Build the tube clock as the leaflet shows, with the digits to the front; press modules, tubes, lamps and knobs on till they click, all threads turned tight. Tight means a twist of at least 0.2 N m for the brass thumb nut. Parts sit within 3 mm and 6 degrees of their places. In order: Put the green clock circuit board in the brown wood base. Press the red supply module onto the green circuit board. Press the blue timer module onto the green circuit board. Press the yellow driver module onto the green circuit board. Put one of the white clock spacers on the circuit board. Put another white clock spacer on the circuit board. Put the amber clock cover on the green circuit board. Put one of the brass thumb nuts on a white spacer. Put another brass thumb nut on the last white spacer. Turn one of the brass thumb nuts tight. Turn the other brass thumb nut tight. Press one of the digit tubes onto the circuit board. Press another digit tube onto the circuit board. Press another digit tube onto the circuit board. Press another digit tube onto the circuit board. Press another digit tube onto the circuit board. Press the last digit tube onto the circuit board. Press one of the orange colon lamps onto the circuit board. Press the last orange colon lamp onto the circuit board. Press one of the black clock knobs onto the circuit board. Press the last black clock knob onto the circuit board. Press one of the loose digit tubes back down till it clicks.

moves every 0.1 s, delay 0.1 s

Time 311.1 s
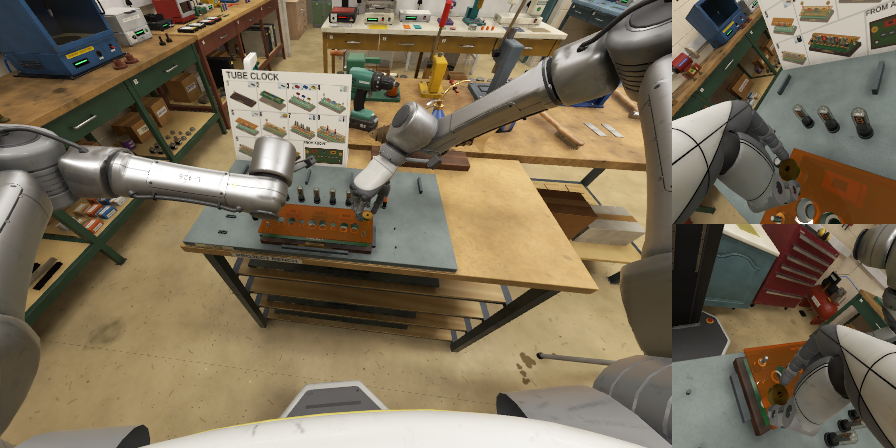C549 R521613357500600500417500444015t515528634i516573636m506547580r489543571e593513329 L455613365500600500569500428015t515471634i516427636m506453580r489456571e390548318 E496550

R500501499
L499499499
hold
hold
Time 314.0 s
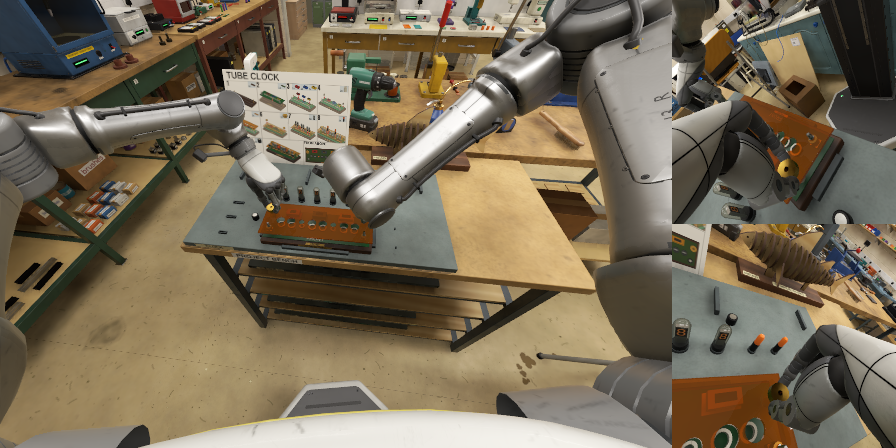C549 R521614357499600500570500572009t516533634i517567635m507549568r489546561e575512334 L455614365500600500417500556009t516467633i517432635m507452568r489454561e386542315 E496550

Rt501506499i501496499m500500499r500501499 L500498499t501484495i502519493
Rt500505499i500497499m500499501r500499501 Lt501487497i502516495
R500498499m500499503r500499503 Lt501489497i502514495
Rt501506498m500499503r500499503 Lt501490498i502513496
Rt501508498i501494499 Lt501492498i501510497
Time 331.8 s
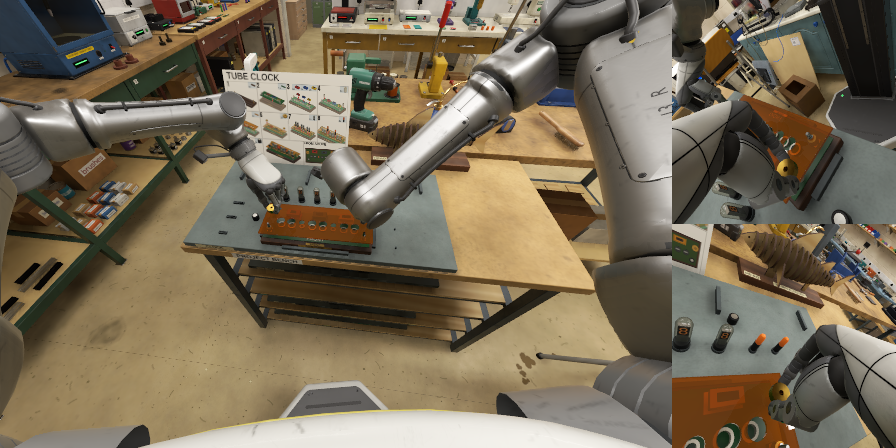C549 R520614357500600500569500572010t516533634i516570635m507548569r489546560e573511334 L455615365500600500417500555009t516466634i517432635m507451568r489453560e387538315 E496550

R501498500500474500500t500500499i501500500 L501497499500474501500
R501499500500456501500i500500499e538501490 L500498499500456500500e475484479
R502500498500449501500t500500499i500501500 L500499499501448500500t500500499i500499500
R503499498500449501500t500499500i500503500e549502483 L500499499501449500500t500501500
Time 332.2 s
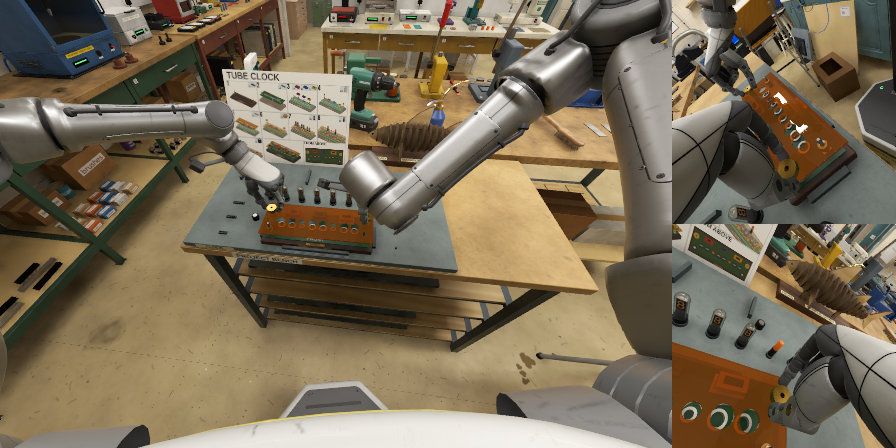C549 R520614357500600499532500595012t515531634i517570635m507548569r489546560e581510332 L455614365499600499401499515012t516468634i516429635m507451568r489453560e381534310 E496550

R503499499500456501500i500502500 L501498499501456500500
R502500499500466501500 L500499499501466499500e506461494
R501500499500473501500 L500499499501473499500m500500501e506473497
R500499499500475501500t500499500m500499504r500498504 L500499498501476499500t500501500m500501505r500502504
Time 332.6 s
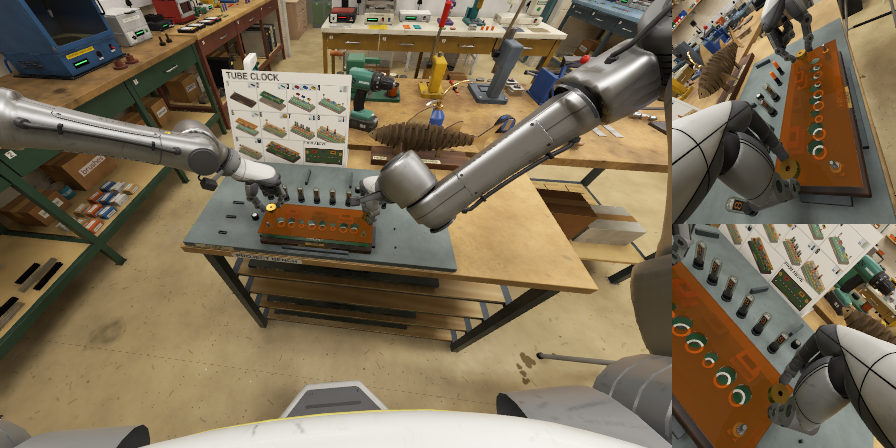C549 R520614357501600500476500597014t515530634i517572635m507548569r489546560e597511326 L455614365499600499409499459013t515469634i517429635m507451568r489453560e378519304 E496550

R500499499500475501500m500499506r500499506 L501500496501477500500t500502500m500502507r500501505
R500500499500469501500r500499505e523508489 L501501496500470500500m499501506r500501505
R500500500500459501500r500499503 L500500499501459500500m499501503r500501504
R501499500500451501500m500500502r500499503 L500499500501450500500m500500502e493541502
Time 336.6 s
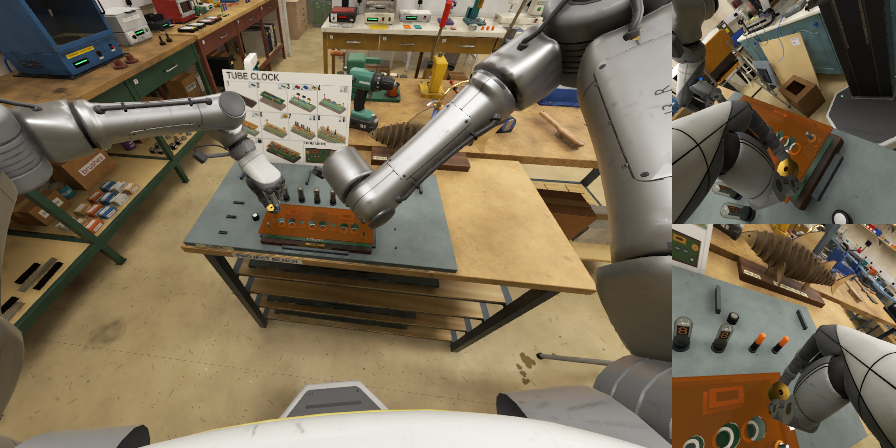C549 R521615357500600499570501572008t516534634i516568635m507549567r489546560e573510334 L455615365501600500417501556008t516466633i518432635m507452568r489454560e387539315 E496550

Rt503517495i502484495 Lt504480493i503519493
R500498500501496500500t501507498i499494498 L501498500500496501500t501492498i502507498
R500498500500490500500t500500499i499500500 L501498500500490501500t500501500i501500500
R500498501500473500500t500500499i500501500 L501498499500474501500i501500500
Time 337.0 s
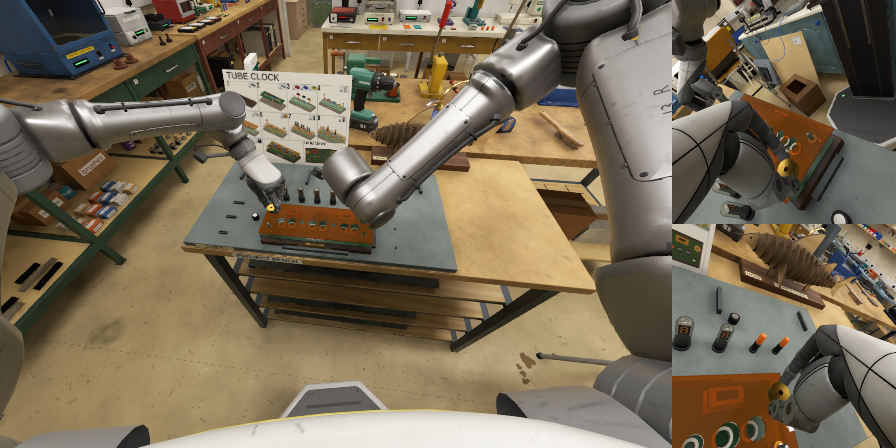C549 R521614357500600500567500574009t516533634i516569635m507549567r489546560e573510334 L455615365500600500415500553009t516467633i518431635m507452568r489454560e387539315 E496550

R500498501500456501500t500500499e536500491 L500498499500456501500i501500500e476483478
R501499498500449501500t500501500i500501500 L499499499501449500500t500500499i500499500
R502499497500451501500t500501500e547503485 L500499499501450500500t500501500e484466480
R503500499500457501500 L501499499501456500500
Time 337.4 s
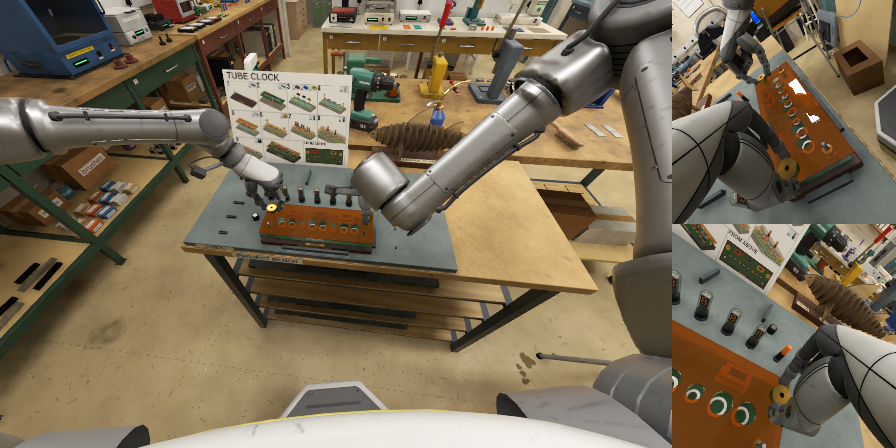C549 R520614357501600500515500599012t515531634i516570635m507549567r489546560e585509331 L455615365499600499400499498012t516469633i518428635m507452568r489454560e378532308 E496550

R502500500500465501500t500501500 L500498499501465500500
R502500499500472501500e530510488 L500499498501472499500e503476495
R501500499500474501500e528512489 L500499497501475499500t500501500m500501503r500501503
R500500499500474501500 L501500496500475499500t500502500m500501506r500502505
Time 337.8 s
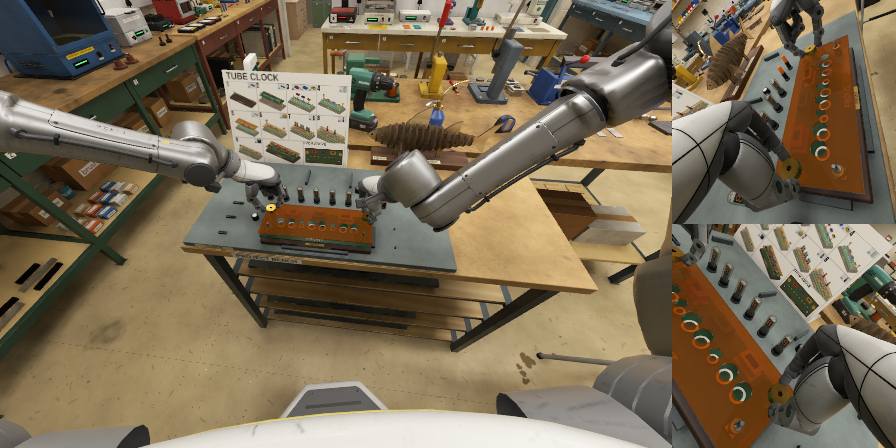C549 R520614357501600500468500595013t515531634i516571635m507549567r489546560e599511325 L455614366499600499413499451013t515469634i518429635m507452568r489454560e378517304 E496550

R500499500500467501500 L501501497500468500500
R500499500500458501500 L500500499501458500500i499500500m500500504r500501503
R500499500500450501500 L500499500502450500500i499500500r500500502e495541503
R500499499500445501500 L500499500502445500500
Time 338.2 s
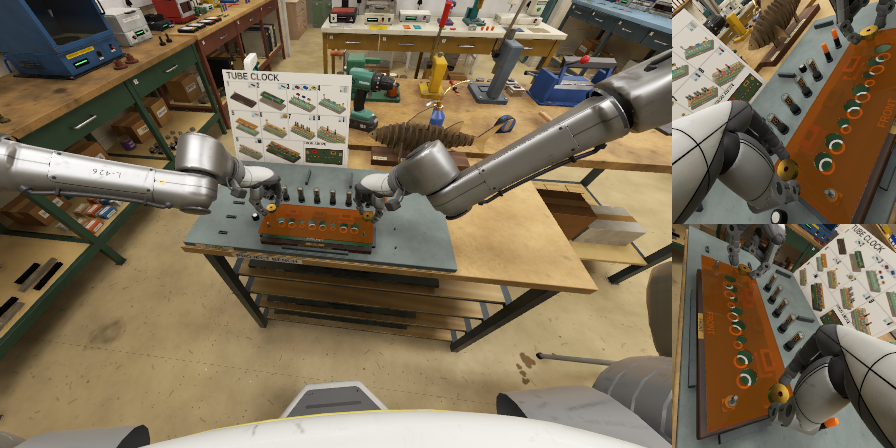C549 R520614357500600500426500567013t515531634i516571635m507549567r489546560e608512321 L455614365499600498447498415014t515471634i517429635m507453574r489456566e371530301 E496550

R501499500499443501500e469480510 L501499499501443500500m500500501r500500501e523521525
R500498501499442500500t500503499e464490516 L500500499501442501500i500499500m500500502r500501503
R500499500499442500500e469509520 L500499500500442501500m500500502r500501503
R500499499499442500500e478528522 L501499499500442502500m500500502r500500503
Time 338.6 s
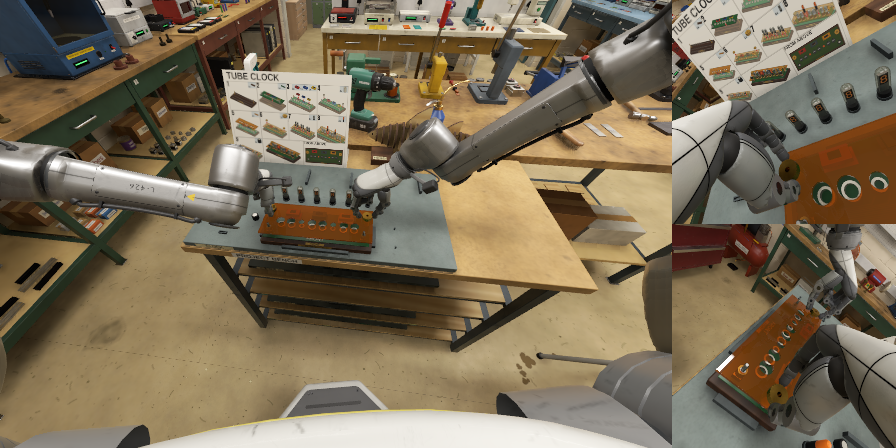C549 R520614358500600501400500492013t515530634i516571635m507549567r489546560e599506323 L455614365501600500525499403015t515471633i517428635m507453576r489456568e377539308 E496550

R502500499499455499500e485531519 L501499498500455502500i499500500m500500502r500500502
R502500499499476499500t501504499 L501499497500477502500m500500502
Rt500502500 L499499497499493502500m500500502
Rt500499500
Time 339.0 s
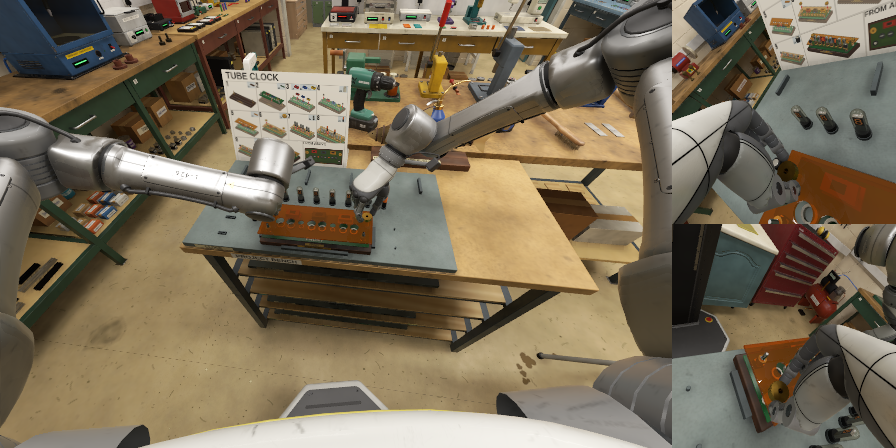C549 R520615357500600500417500444011t516533633i516572635m507549567r489546560e593514328 L455614365501600500569500428015t515471634i516427635m507453578r489457571e390543317 E496550

Ri501498499 Lm500500501
R500499499i500499500 Lm500500501
Rt500501500
Lt500500501r500500501
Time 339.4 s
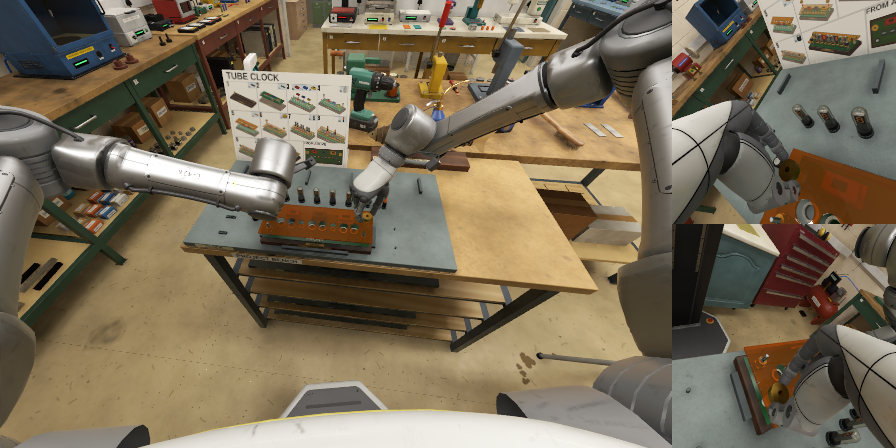C549 R520614357500600500417500444013t515531633i516571635m507549567r489546560e593514329 L455614365500600499570500428015t515471633i516427635m507453580r489457571e391543318 E496550

R500498498
hold
hold
hold
R500500499500504500500t500498501m500498513r500497511 L500499499501504500500t501496500i500503500
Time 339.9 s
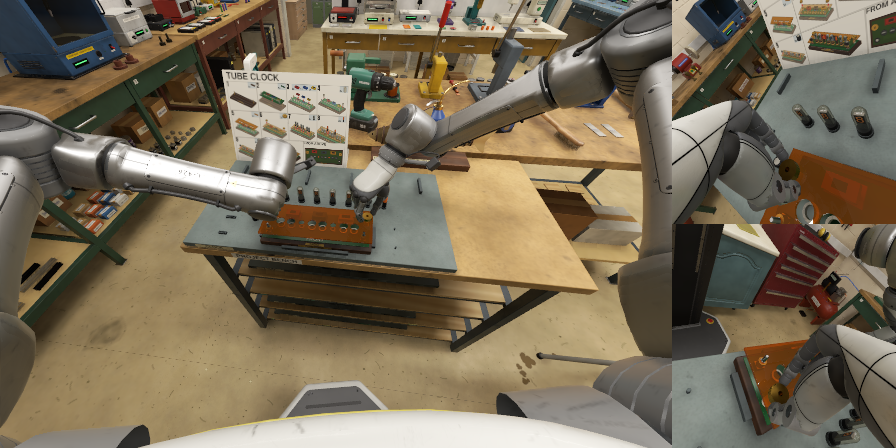C549 R520614357500600500417500444013t515531634i516571635m507549567r489546560e593514329 L455614365500600499569500428015t515471634i516427635m507453580r489457572e391543318 E496550

R500500499500511500500t501510498i502488497m500498511r500497510e510508498 L500499499501511500500i500504500
R500500498500528500500t502523493i504476492m500500505r500499504 L500500499500528500500t500496499i500503500
R500499498500546500500t503532487i505468486m500500497r500500497 L500500499499545499500t501486496i502511497m500500498r500500498e467493476
R500499498500556500500t503531488i505470487 L499499498500555499500t503475491i504522492m500500496r500500497
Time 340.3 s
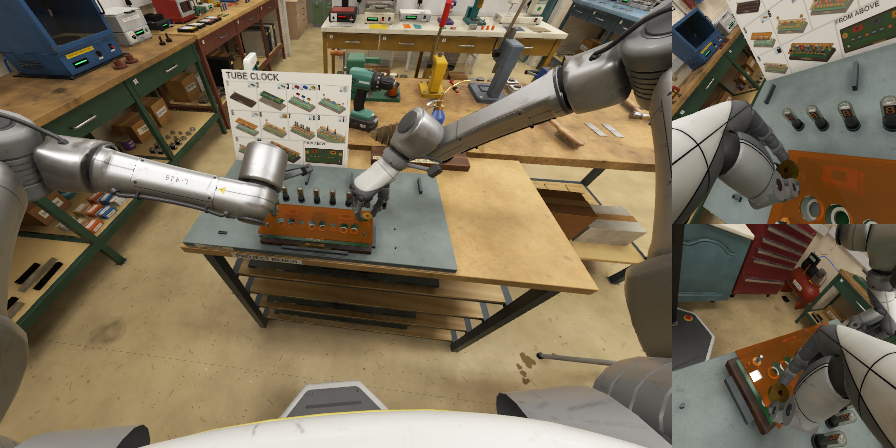C549 R520614357500600500405500468009t516533634i517569635m507547576r489544568e598515327 L455614365499600499548500412011t515469634i516430635m507453580r489457572e387542316 E496550

R500499498501557500500t503531487i504469486m500500497r500500497 L498498497500558499500t503468487i505527488r500500497e461491466
R499498498501558500500t503531488m500500497r500501497 L498498498500559499500t503469487i504528487m500500497r500500497e468486469
R500498499501557500500t503530488i504471487m500500497r500501497 L499498499500557498500t503469488i505529487m500500497r500500497
R500498499500553500500t503527490i504475490m500500497r500501497e485488503 L499498499500553498500t503469487m500500497r500500497e492472487
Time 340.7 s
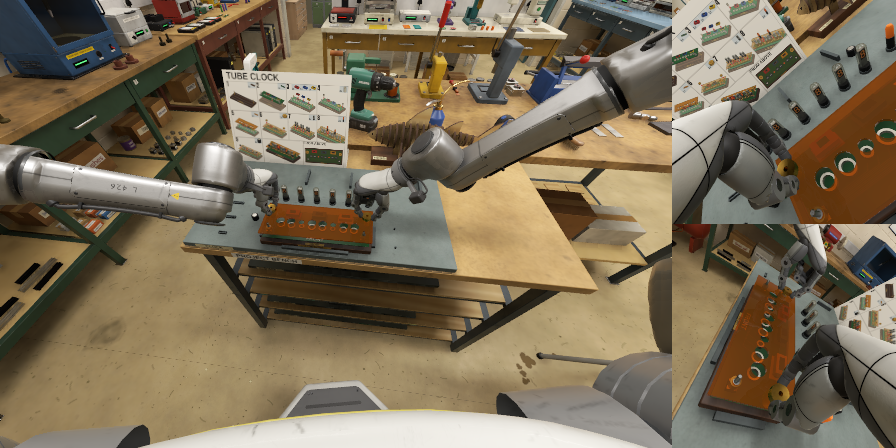C549 R520614357500600499412500547008t516533634i518567635m507546572r489544564e603507321 L455615365498600499469498405007t516466633i522433635m507453575r489457567e373537304 E496550

R500498499501548500500t502523492i503480493m500501497e490503507 L501499499500548498500t504469487m500500497r500500497
R501499498501541499500t502517495i499487496r500501498e494514510 L500499499500541499500t503472489i503526490m500500497r500499497
R501500498501532499500t502518494i496486494m500501498r500501499e495517511 L499498501500532499500t503475491i504522492m500500497r500499497e530452514
R501500499500526499500t502513496i499489496m500501499r499502499e495517510 L499498502500525499500t502480493i503518494m500500497r500499497e524472513
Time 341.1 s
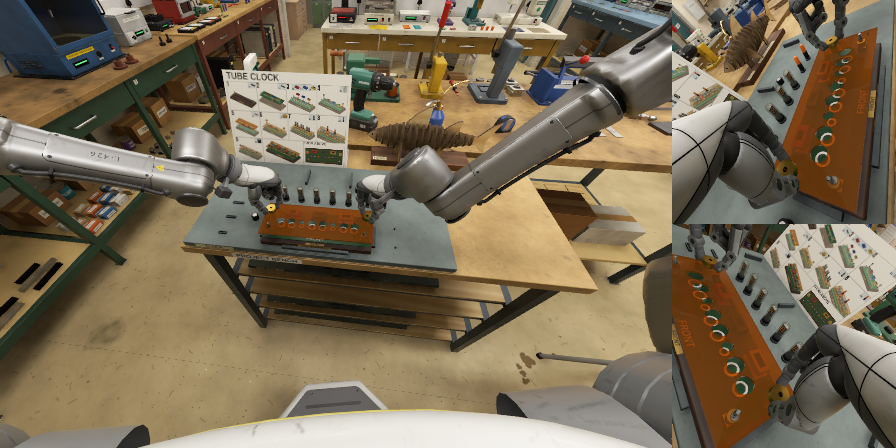C549 R520614357499600500458500591009t516532634i518567635m507547569r489545561e600507323 L455615365499600499418499443007t516466634i516432635m507453571r489456563e374523302 E496550

R501499499500524499500t502508498i501493498m500501499e493516510 L500498501500523500500t501485495i502514495m500499498r500499498
R501499499500523499500t502510498i501491498 L501498499500523500500t501488497i500512497m500499498e494528504
R500500499500528499500t503516495i503484495m500500501r500500501 L500498500500528501500t501489497i501511497m500498499r500498499
R500499499500539499500t503515496i502485496 L499498500500539501500t501487496i502513496
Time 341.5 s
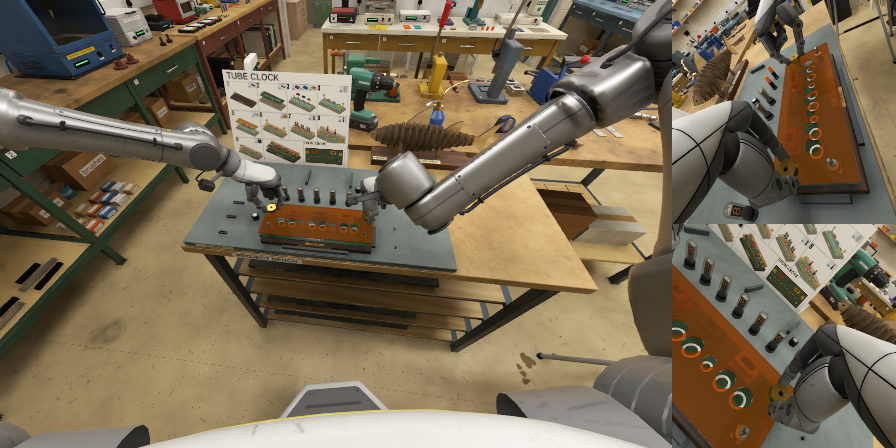C549 R520614357499600499491501600009t516532634i517568635m507548568r488547560e597512327 L455614365500600500404500473008t516466634i516431635m507452568r489455561e378520305 E496550

R501500499500548499500t502511497i501490497m500501500r501500500e453500518 L500499500499549500500t501490497i502511497
R501500499500554499500t502512496i501488496r500500499e448497516 L501499500498555499500t501491497i502513496
R500499499500549499500t502513496m500500499 L502498499499551499500t501488496i502515495
R501499498500530499500t503515496i502487496 L502498499499531500500t502485496i503518494
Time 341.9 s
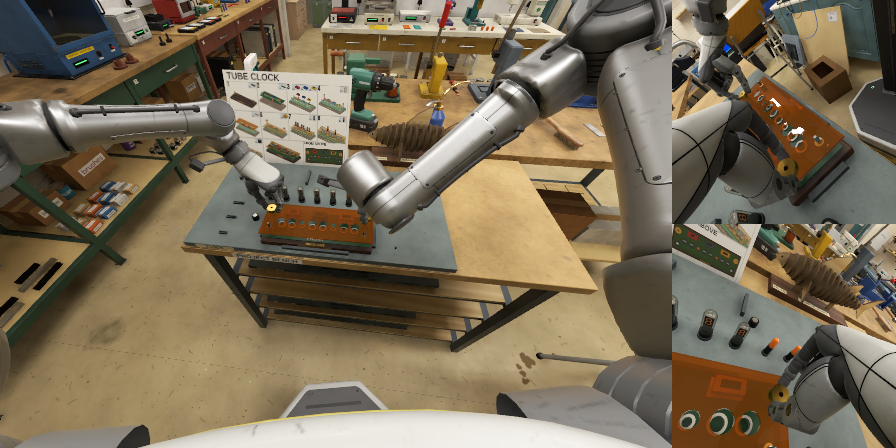C549 R521614357499600500556501583010t516532634i517568635m507549568r489547560e582512333 L455614365500600500408500540009t516465634i516430635m507451568r489453560e382535311 E496550

Rt503522493i503481493 Lt502481494i504521493
Rt504525491i504477491 Lt502477492i504525491
Rt503523492i503479492 Lt502478492i503524491
Rt504524491i504477491 Lt502478492i503522492
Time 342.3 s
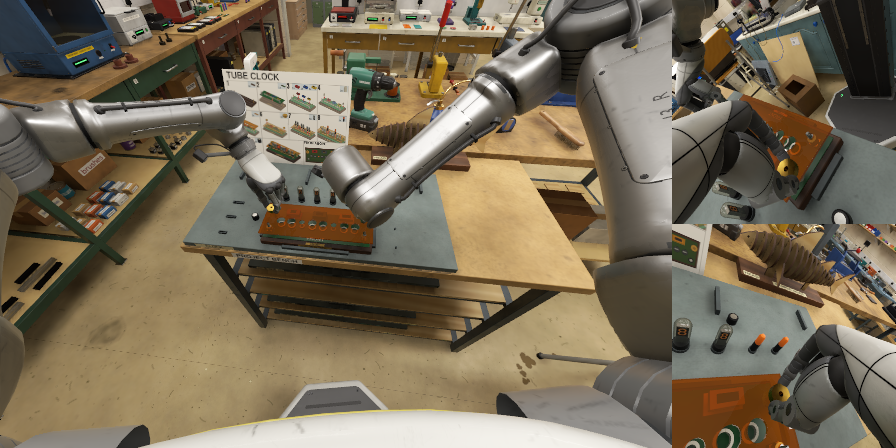C549 R521614357500600500570500572008t516533634i517567635m507549567r489547560e575512334 L455614365500600500417500556008t516466634i516432635m507451568r489453560e387539315 E496550

Rt504523492i504478492 Lt502480493i503519493
Rt503521493i503480493 L502497498t502482494i503518494
Rt503516495i502484495 Lt502484495i503517495
Rt502512497i501489497 Lt501485495i502515495
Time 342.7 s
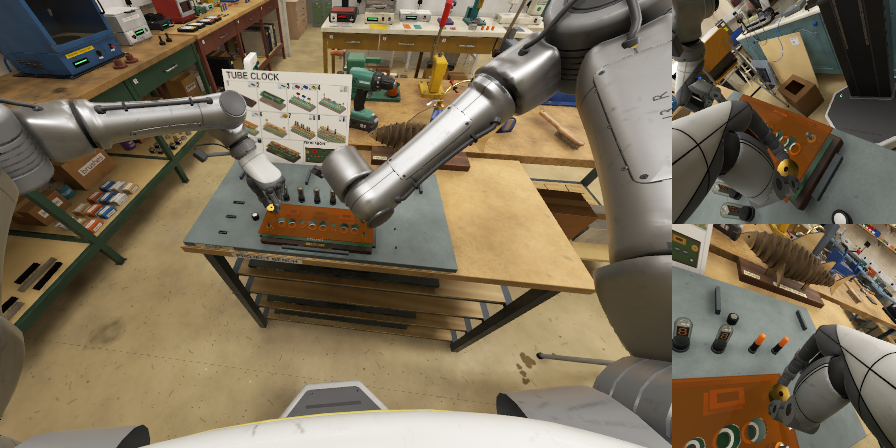C549 R521614357500600500569500572008t516533634i517568635m507549567r489547560e575512334 L455614365500600500417500556009t516466634i516431635m507451568r489453560e387539315 E496550

Rt502506499i501495499 Lt501486496i502514496
Rt502505499i500495499 Lt501487496i502513496
Rt502505499i500495499m500500501r500500501 L501497499t501488497i502511497
R501499498500497500500t501502499i500498499r500500501 L501497499500498500500t501495499i501505499
R501499498500493500500t500501500i501500500m500500499r500500499 L502497499500493500500t500500499i499500500e499497499
R501499499500478500500t500499500m500500499r500500499 L501498498500477500500t500500499
R501499500500459500500i501500500e533500492 L501498499501459500500t500500499i500499500e476483480
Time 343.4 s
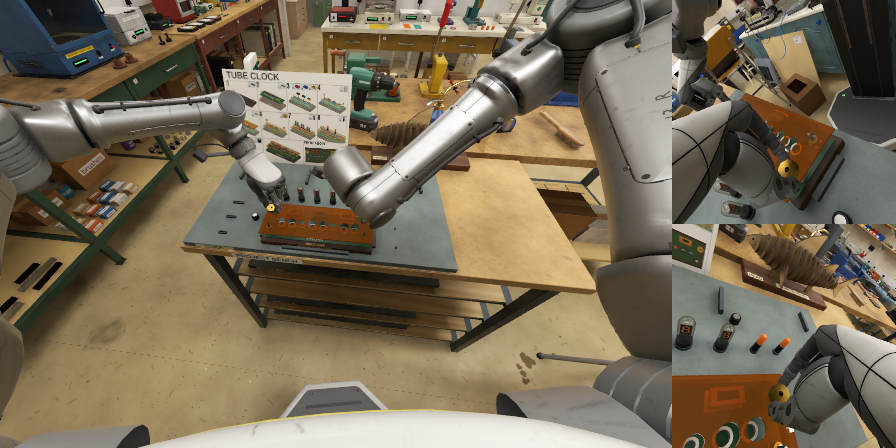C549 R521614357500600499566500575011t516532634i517570635m507548568r489547560e576512334 L455614365500600499415500552011t516468634i517431635m507451568r489453560e386538315 E496550

R501499498500450501500t500499500i500501500 L500499498501450500500i500499500
R502499498501450501500t500499500i500502500e547503484 L500499498501450500500t500501500i500499499e483467480
R502500499501455501500 L501500498500455500500i500499499
R502500499500464501500 L501499500501464500500
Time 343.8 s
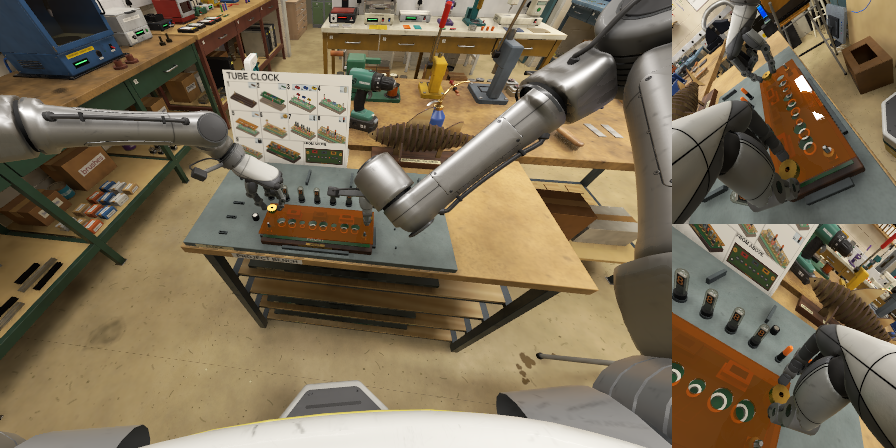C549 R520614357501600500510500599013t515530634i517571635m507548567r489547560e591512330 L455614365499600500400499492013t515469633i516429635m507451568r489453560e377528307 E496550

R502500499500471501500t500499500i499500500m500499505r500498504e526502488 L500499499501471499500t500501500m500500501r500501501e506472496
R501499499500475501500i499501500m500499506r500499505 L500499498501475499500i500501500m500501502r500501502
R500499499500475501500m500501508r500499507 L500500496500476499500t500501500
R499499500499470501500m500500508r500499506 L501501496500471500500
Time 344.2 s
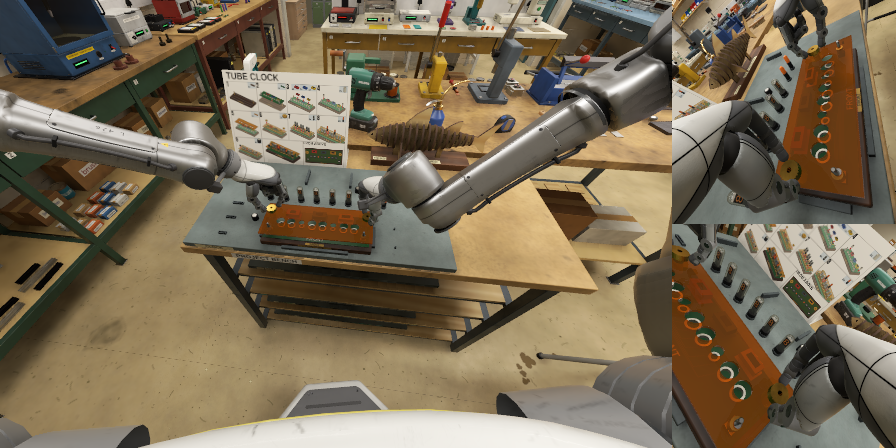C549 R520614357501600500465500594014t515529634i517572635m507547571r489545563e601512324 L455614365499600499414499449015t515470634i516428635m507451569r489454561e377517303 E496550

R500499500499461501500r501499505 L500501498501461500500
R500499500500453501500m499499504r501499504e504489493 L500500500502452500500
R501499500500447501500 L500499500501446500500e504531511
R501499499500443501500 L500499499501443500500
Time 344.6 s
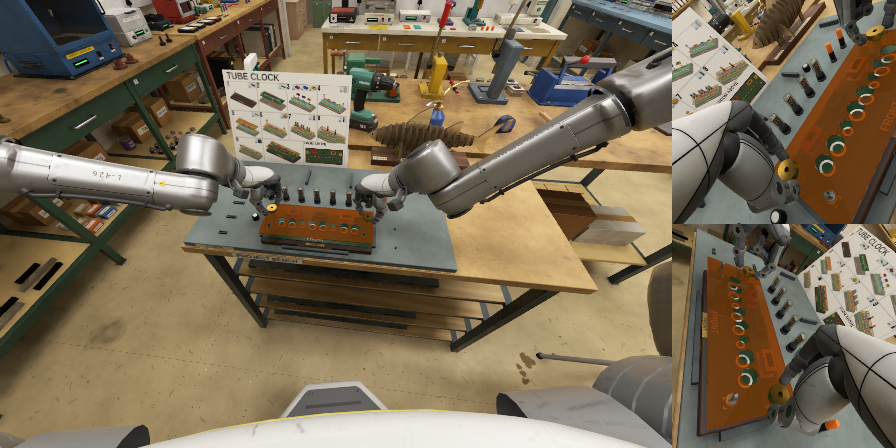C549 R520614357501600500423500564015t515529634i516573636m507547579r489544570e607510320 L455614365499600499450499413014t515471634i516428635m507452570r489454562e371533301 E496550

R501498500499442501500 L500500499501442500500i500500501m500500502r500501502e531516530
R500498500499443500500e468503518 L500501499500442501500
R499498499499442500500e476522521 L501499499500442502500m500500502r500501503
R501500499499449499500e483533521 L501499498500450502500m500501505r500501504
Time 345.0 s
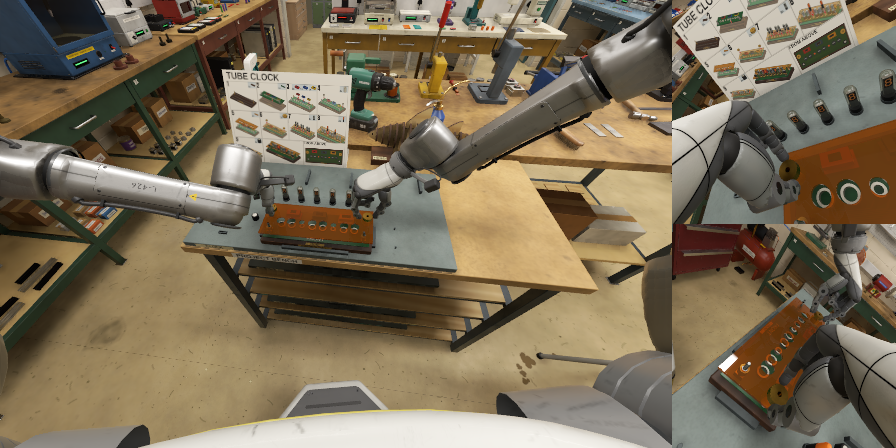C549 R520614357499600501401500488015t515529634i516573636m506547580r490544571e597506324 L455614365502600500529499404015t515471634i516428636m507452571r489455564e380539311 E496550

R503501499499470499500 L501499498500470502500t500500501i500500499m499501506r500501505
R501500499499490499500 L500500497499489502500m499500506r500501505
Li500499500m500500502
Lm500500502
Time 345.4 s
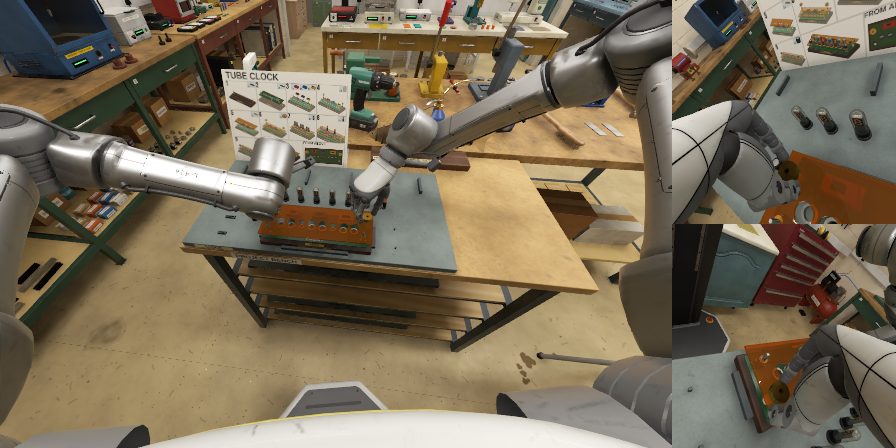C549 R521614357500600500417500444015t515528634i516573636m506547580r490544571e593514328 L455614365501600500569500428014t515471634i516428635m507453577r489456569e391542318 E496550

Lm500500502
hold
L500501500
L499501500
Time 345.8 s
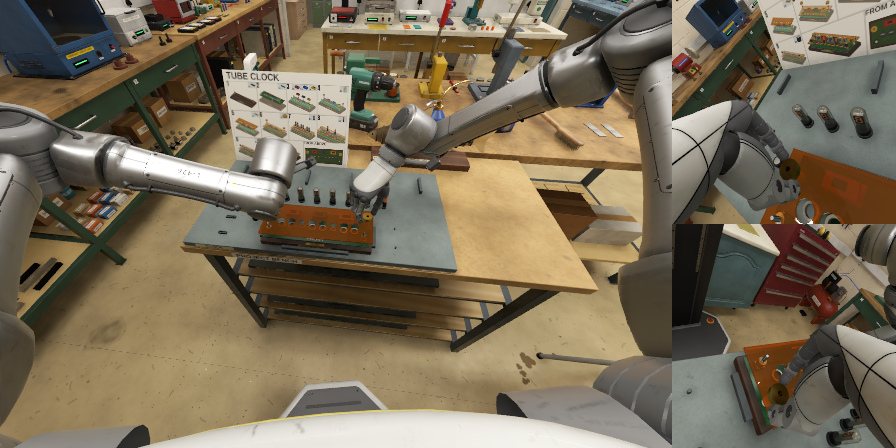C549 R521614357500600500417500444015t515529634i516573636m506547580r490544571e593514329 L455614365500600500569500428015t515471635i516427635m507453579r489457571e391542318 E496550

R500499499
hold
hold
hold
R500499499500504500500t501503500i500496500 L500499499500504500500t501497500i500503500
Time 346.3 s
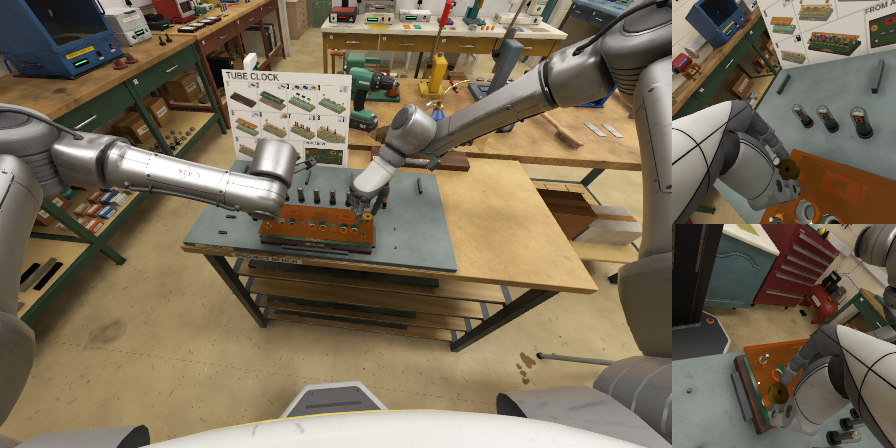C549 R521614357500600500417500444015t515529634i516573636m506547580r490544571e593514329 L455614365500600500569500428015t515471635i516427635m507453580r489457571e391542318 E496550

R500500499500511500500t500504499i500495499e511506497 L500499498500511500500t500496499i500503499
R500499498500528500500t501514497i502485496m500500498r500500498 L500499498500528500500t501485496i501513496m500500498r500500498
R500499498501545500500t502524492i504475491m500500496r500500497 L500499499500545500500t503474491i504523492m500500496r500500497e465494476
R500499498501555500500t503528490i505473489r500500497 L499498499500555499500t503467487i505530488r500500497
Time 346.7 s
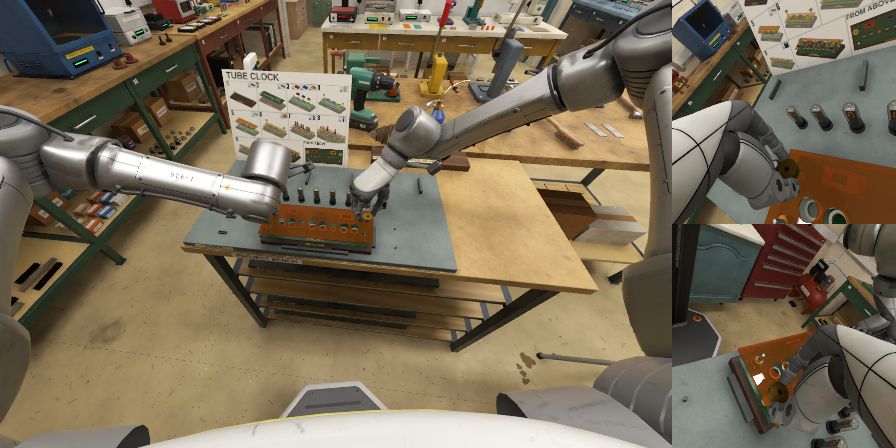C549 R520614357500600500408500461010t516532634i517569635m506547579r490544571e597514327 L455614365499600499555500417010t516468634i516430635m507453579r489457570e387541316 E496550

R500498498500558501500t503531488i505471487m500500497r500500497 L499498498500558499500t503468487m500500497r500500497e461488467
R499498497500558501500t503530488i501471487m500500497r500500497 L499498499500559499500t503468487m500500497r500500497
R499498498501557500500t504531487m501500497r500500497 L499498499500558498500t503469487m500500497r500500497
R500498499501553500500t504530488i503475489m500500497r500500497e489493502 L500499499500553498500t504469487m500500497r500499497e492473487
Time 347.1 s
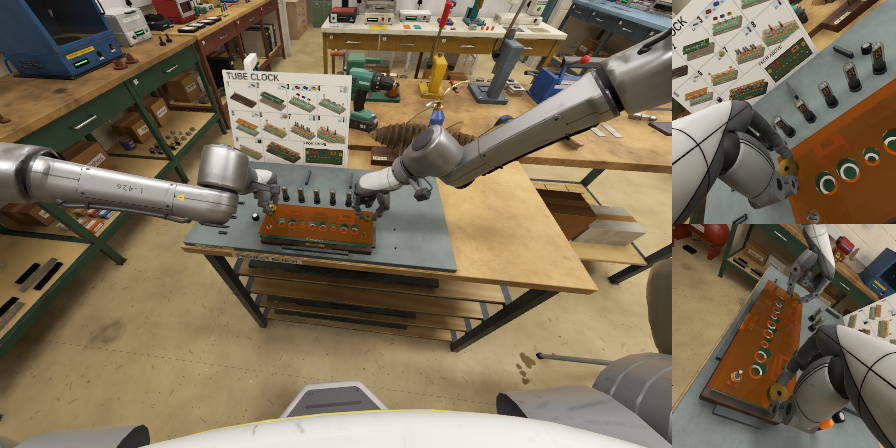C549 R520615357500600499408500538008t516533634i518566634m506547575r490544567e604508321 L455615365498600499479498402007t516466634i522433635m507453574r489457566e373537304 E496550

R500499499501547500500t504527490i502478491m500500497r500501497e495509506 L500499498500548498500t504469487m500500497r500499497
R501499498500541500500t503523492i500482493m500500497r500501497e498519509 L502498499500541498500t504469487m500500497r500499497
R501499498501532499500t503520493i500485494m500500497e497520511 L501498500500531499500t505470487m500499497r500499498e531452515
R500499498501525499500t503517495i501487496m500501498r499501498e495519510 L500498502501524500500t505469487e526470514
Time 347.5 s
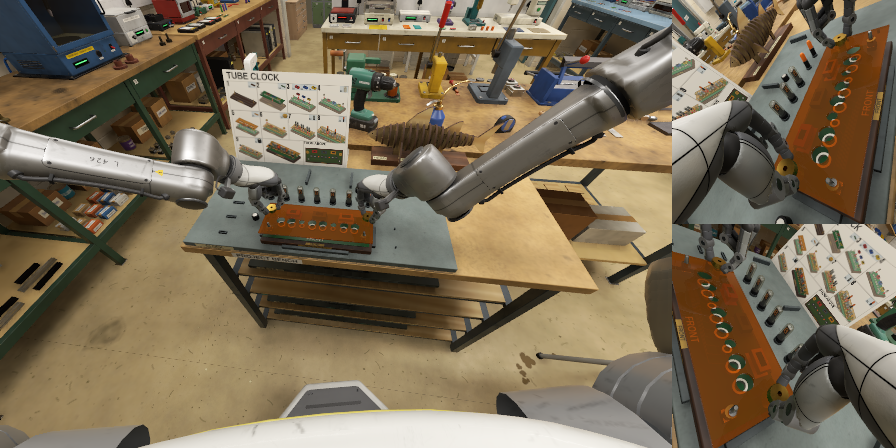C549 R521614357499600499452500588008t516533634i518567635m507547571r490545563e602508323 L455615365499600499421499438007t516466634i522433635m507453570r489455562e374521302 E496550

R500499498501522499500t502513496i501490497m500501498 L500498501501522501500t505470487m500499498r500498499
R500499499500522499500i501490497m500502499r500501499 L501498499500522500500
R499499499500524499500t502513496i502488496m500501499r500501499 L501498499499525500500t506471488i499526488
R499499499500536500500t502510497i501491497 L500498499499536501500
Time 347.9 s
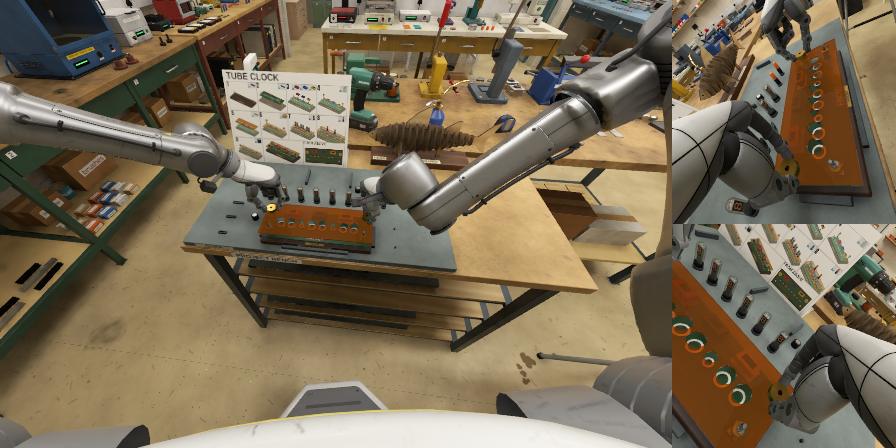C549 R521614357500600500485500599009t516533634i516568635m507548568r489546561e598513327 L455615365500600501406500467007t516466634i523433635m507452568r489453560e378518305 E496550

R500499499500548500500t502512497i501490497e454499518 L501498499499548501500t506473489i500525489
R500499500500554499500t503518494i503483494m500500501 L501498500499555500500t506476491i503521492
R499499500500553498500t503525491i504477492e450500515 L501498500499554499500t506479493i503518494m500499500
R499499499500535499500t504529489i505474490 L501498499499536500500t505482494i502516495
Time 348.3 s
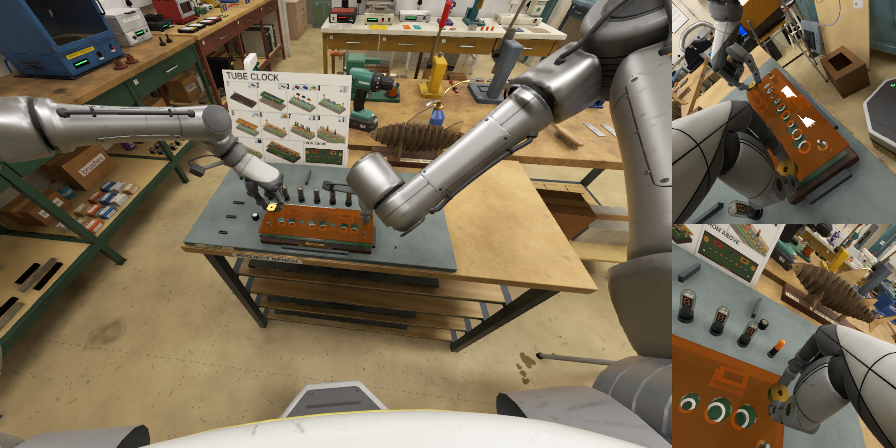C549 R521614357499600500544501590009t516533634i517568635m507549568r489546560e584513333 L455615365500600501404499527008t516466633i516432634m507452567r489453560e381534311 E496550

Rt504531487i505473488 Lt505484495i502515496
Rt504530488i502472488m500500499 Lt505485495
R499499499t505531488i501471487 Lt505482494i503516494
Rt504528489i505475490 Lt505483495i503516495
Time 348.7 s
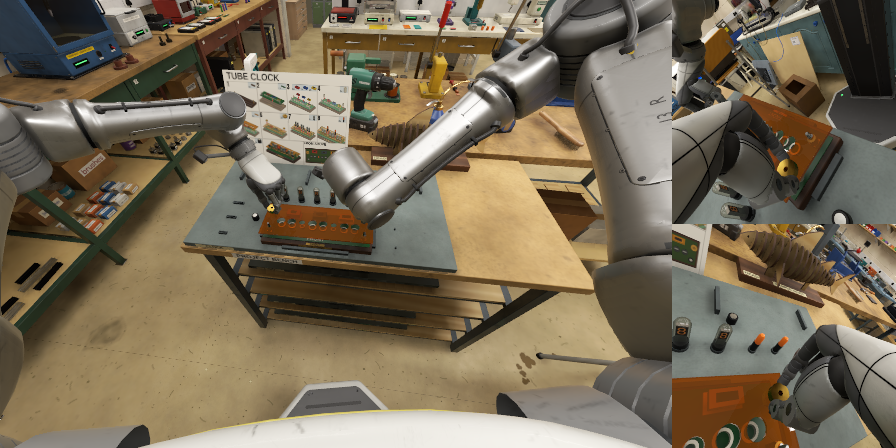C549 R521615357500600500569500572008t516534634i516567635m507549568r489546560e576514335 L455615365500600500417500556009t516466634i516431635m507451567r489453560e387538315 E496550

R500499499500500500500t504525491i504477491 L501499499500500500500t505483495
Rt504525491 Lt505483495
Rt504525491 L500499499t505483495
Rt504525491 Lt505483495
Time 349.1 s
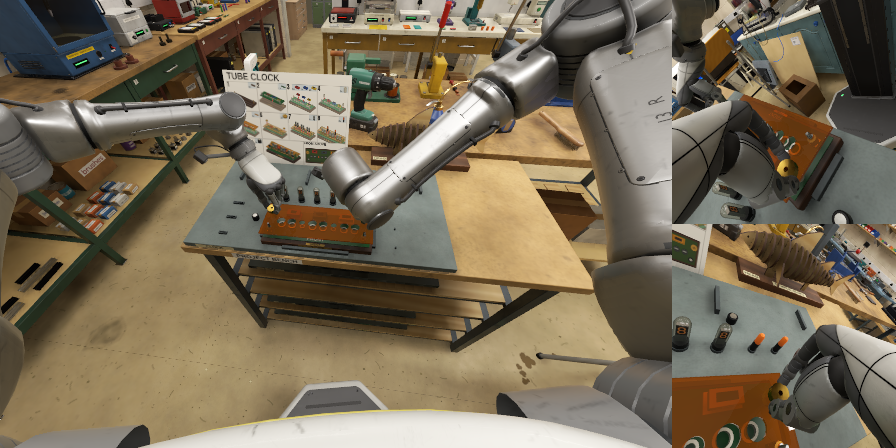C549 R521615357500600500570500572008t516534634i517568635m507549567r489546560e575514335 L455615365501600500417501556009t516466634i517431635m507451567r489453560e387539315 E496550

Rt503521492i503480493 L501499499500499501500t504488497i501511497
Rt503515495i502486496 L501498499500496501500t501497499i500503499
Rt502509498i501492498 L501498499500489501500t500501500i500499500
Rt502504499i501496499m500500501 L501498500500473501500e485491488
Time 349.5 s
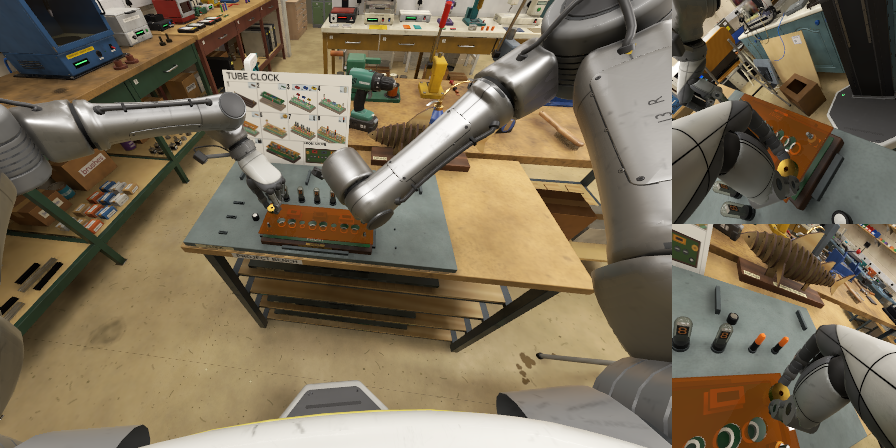C549 R521615357500600500569500572008t516534634i516568635m507549567r489546560e575514335 L455615365500600500416500554009t516467634i517431635m507451567r489453560e386538315 E496550

Rt501503499i500497499m500499503r500499502 L501499499500457501500i500499500
Rt501503499i500498499m500499504r500499503 L499499498500449500500t500500499e476474477
Rt502506499i501495499r500499503 L499499498500450500500
R501499499t502510498i501491498m500500501r500500501 L500498498501460499500i500499500
